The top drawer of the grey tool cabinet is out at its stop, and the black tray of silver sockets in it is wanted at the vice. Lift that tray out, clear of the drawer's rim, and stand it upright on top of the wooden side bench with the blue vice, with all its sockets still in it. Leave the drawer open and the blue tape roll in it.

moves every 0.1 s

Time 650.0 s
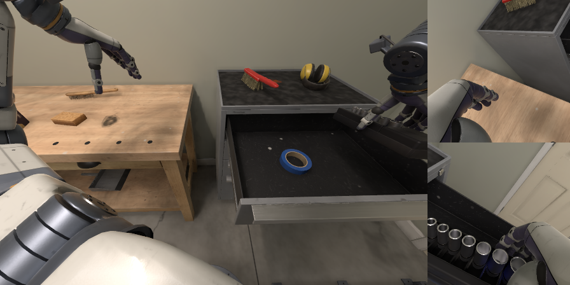C544 R614560330500599512600500499069t516506625i521590626m504589625r487589622l473594607e618517246 L435537351499600500453500412096t515512623i521394624m504394625r487393622l472396602e379554305 E528544

R470499478e493479489
R477499483e494484493
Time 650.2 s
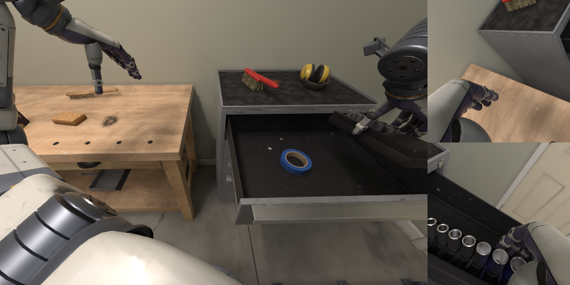C544 R606560324500599512600500499069t516506625i521590626m504589625r487589622l473594607e617513244 L435538351499600500453500412096t515512623i521394624m504394625r487393622l472396602e379554305 E528544

R485499489e496491496
Re498496499
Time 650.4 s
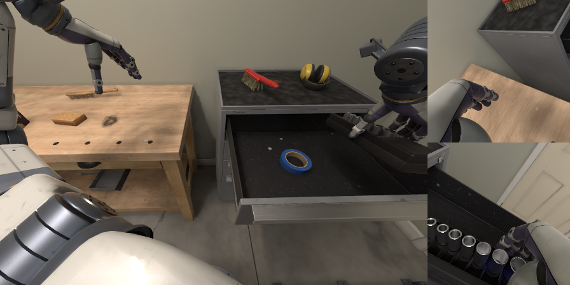C544 R602560322500599512600500499069t516506625i521590626m504589625r487589622l473594607e616511243 L435538351499600500453500412096t515512623i521394624m504394625r487393622l472396602e379554305 E528544

hold
Rt498544490
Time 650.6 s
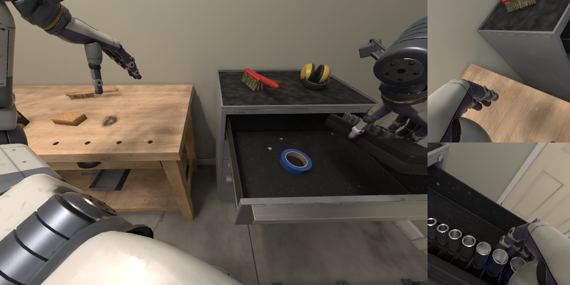C544 R602560321500599512600500499069t516506625i521590626m504589625r487589622l473594607e616510243 L435538351499600500453500412096t515512623i521394624m504394625r487393622l472396602e379554305 E528544

hold
R499497499502500500500
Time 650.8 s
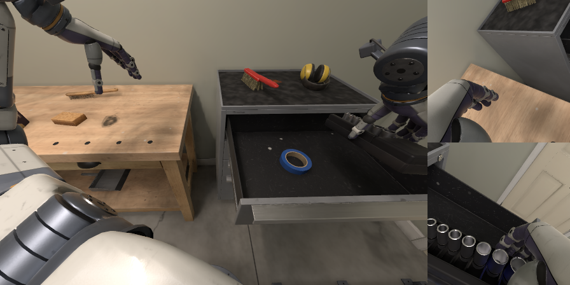C544 R602561321500599512600500499069t515506625i521590626m504589625r487589622l473594607e616510243 L435538351499600500453500412096t515512623i521394624m504394625r487393622l472396602e379554305 E528544

R499495498506500500500
R500493498510500500500
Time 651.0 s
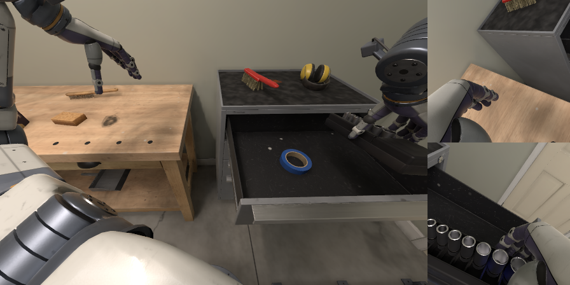C544 R602560321500599515600500499069t515506625i521590626m504589625r487589622l473595607e617510241 L435538351499600500453500412096t515512623i521394624m504394625r487393622l472396602e379554305 E528544

R500493498512500499500
R500493497512500499500
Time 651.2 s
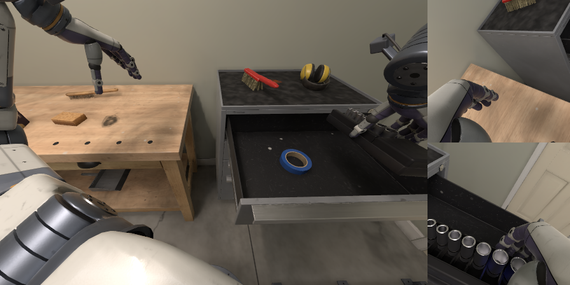C544 R602559321500597524600500499069t515506625i521590626m504589625r487589622l473595607e618511239 L435538351499600500453500412096t515512623i521394624m504394625r487393622l472396602e379554305 E528544

R499494498511500500500
R500495498508500500500
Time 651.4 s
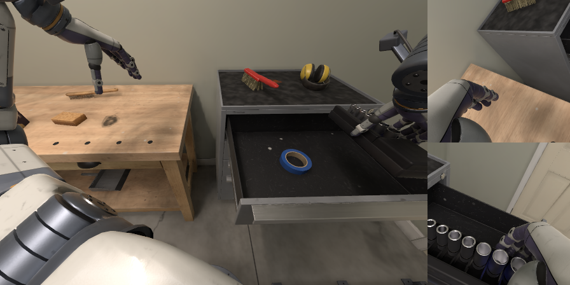C544 R602558321500595532600500499069t515506625i521590626m504589625r487589622l473595607e620511236 L435538351499600500453500412096t515512623i521394624m504394625r487393622l472396602e379554305 E528544

R500497499504500500500
hold
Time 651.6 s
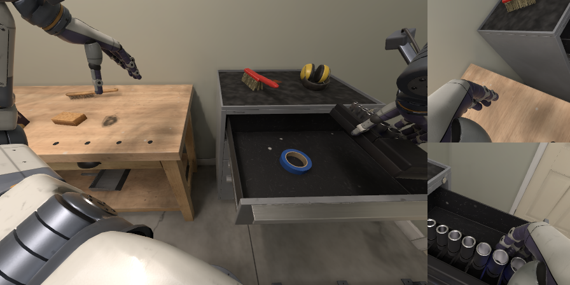C544 R602557321500594535600500499069t515506625i521590626m504589625r487589622l473595607e621512235 L435538351499600500453500412096t515512623i521394624m504394625r487393622l472396602e379554305 E528544

R499498500
Rm501486498l499499501
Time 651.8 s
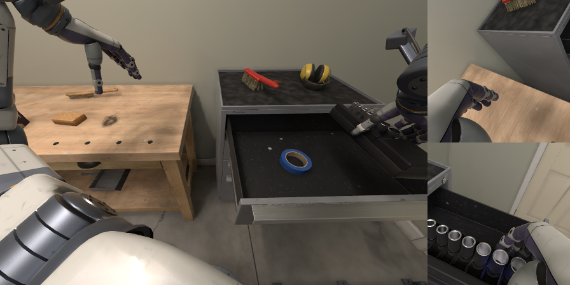C544 R602557321500594535600500499069t515506625i521590626m504589625r487589622l473595607e621512235 L435538351499600500453500412096t515512623i521394624m504394625r487393622l472396602e379554305 E528544

hold
E498499
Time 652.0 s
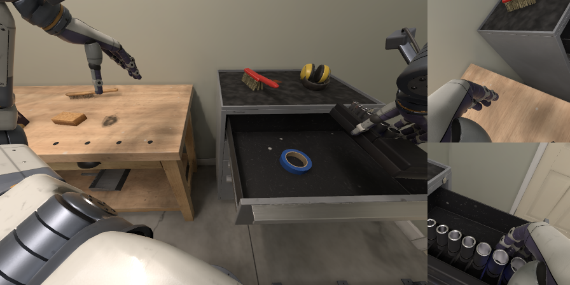C544 R602557321500594535600500499069t515506625i521589626m504589625r487589622l472595607e621512235 L435538351499600500453500412096t515512623i521394624m504394625r487393622l472396602e379554305 E528544

E482494
E457485
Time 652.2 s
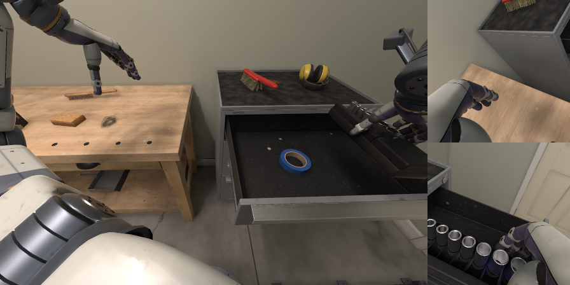C544 R600558323500594535600500501069t515506625i521589626m504589625r487589622l472595607e620512237 L433538350499600500454500411096t515512623i521394624m504394625r487393622l472396602e378554303 E527543

E437478
E436478
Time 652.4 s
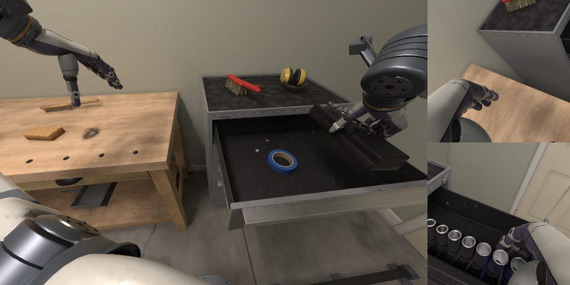C541 R589558334495594535599500512069t515506625i521589626m504589625r487589622l472595607e619513250 L419539341499600500465500406096t515512623i521394624m504394625r487393622l472396602e370555287 E521541

E455485
hold
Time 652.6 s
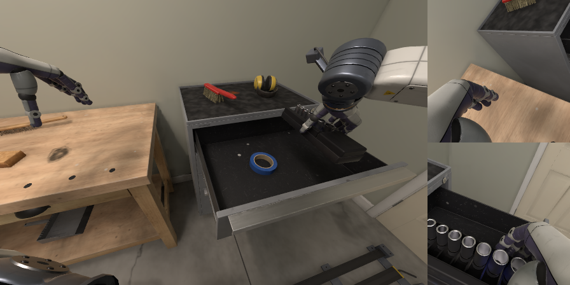C539 R575559344491594534597500525069t515506625i521589626m504589625r487589622l472595607e615513265 L406539329499600500477500403096t515512623i521394624m504394625r487393622l472396602e364556270 E513539

hold
hold
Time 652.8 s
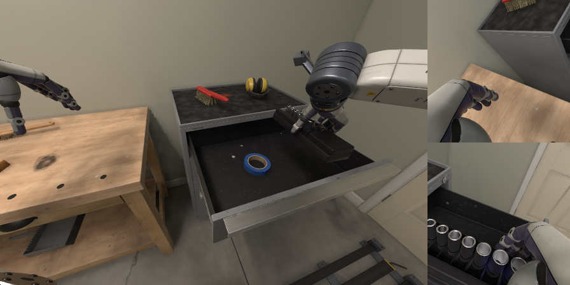C538 R572559346490594533596500528069t515506625i521589626m504589625r487589622l472595607e614514268 L403540327499600500480500402096t515512623i521394624m504394625r487393622l472396602e363556266 E512538

hold
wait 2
B500500501
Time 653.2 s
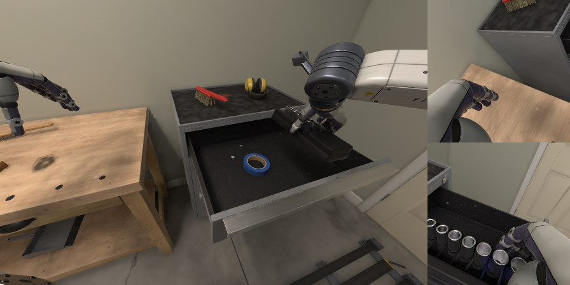C538 R571559346490594533596500528069t515506625i521589626m504589625r487589622l472595607e614514268 L403540326499600500480500402096t515512623i521394624m504394625r487393622l472396602e363556266 E512538

Rt501545490l499498501 B497504505
B493512514
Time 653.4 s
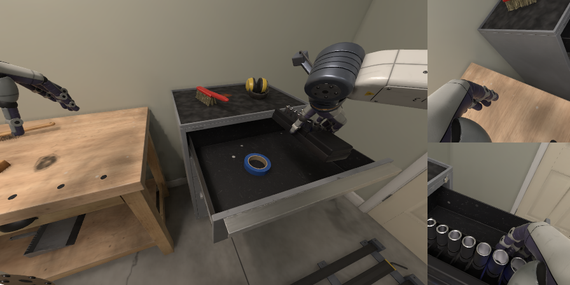C538 R571560346490594533596501528069t515506625i521590626m504589625r487589622l472595607e614514268 L403539326499600500480499402096t515512623i521394624m504394625r487393622l472396602e363556266 E512538

R498497498 B489521524
B484529533
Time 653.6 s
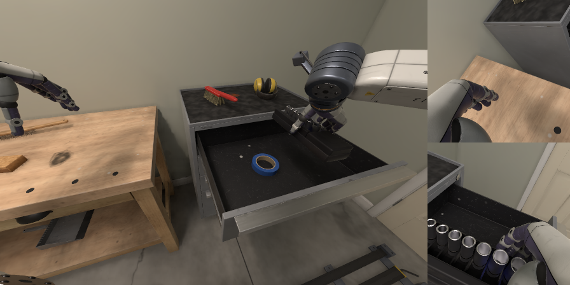C538 R571560346490594533596501528069t515506625i521590626m504589625r487589622l472595607e616514267 L403539326499600500480499402096t515512623i521394624m504394625r487393622l472396602e364556268 E512538

B481537540
B479545548
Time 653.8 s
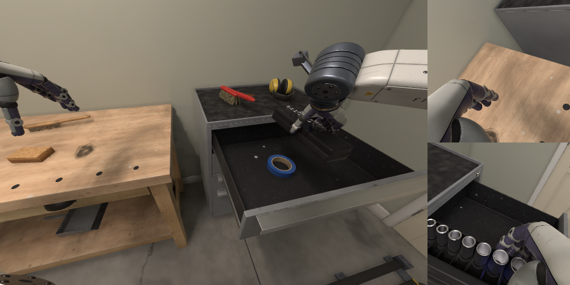C538 R571560346490594533596501528069t515506625i521590626m504589625r487589622l472595607e617514267 L403539326499600500480500402096t515512623i521394624m504394625r487393622l472396602e366556269 E512538

B477551555
B477556560
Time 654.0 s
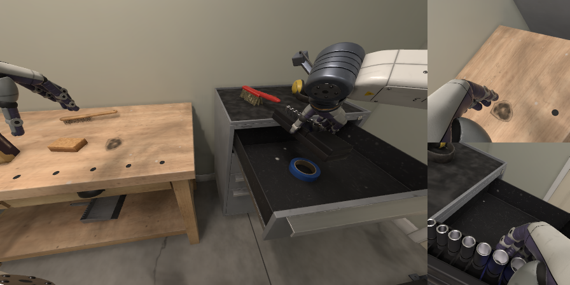C538 R571560346490594533596500528069t515506625i521590626m504589625r487589622l472595607e618514266 L403540326499600500480500402096t515512623i521394624m504394625r487393622l472396602e367556269 E512538

B478562563
B480566566
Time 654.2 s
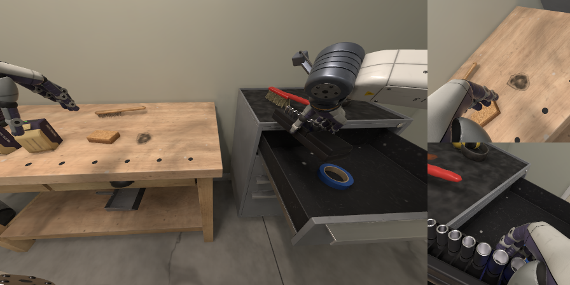C538 R571560346490594533596500528069t515506625i521590626m504589625r487589622l472595607e619514265 L403540326499600500480500402096t515512623i521394624m504394625r487393622l472396602e368556269 E512538

B483568567
B486568567
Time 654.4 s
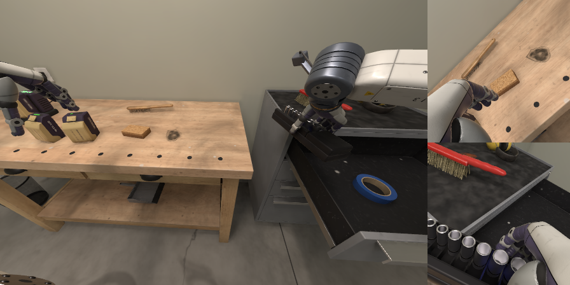C538 R571559346490594533596500528069t515506625i521589626m504589625r487589622l472595607e619514265 L403540326500600500480500402096t515512623i521394624m504394625r487393622l472396602e368556269 E512538

B490567565
B494565563
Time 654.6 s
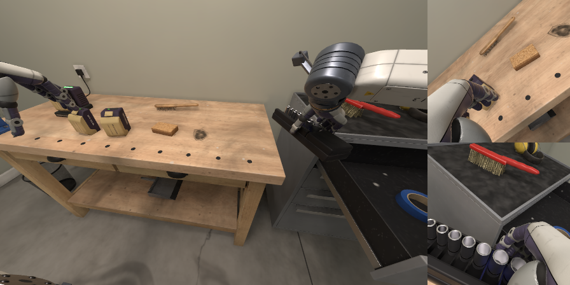C538 R571559346490594533596500528069t515506625i521589626m504589625r487589622l472595607e619514265 L403540326500600500480500402096t515512623i521394624m504394625r487393622l472396602e368556269 E512538

B497559558
B500554553
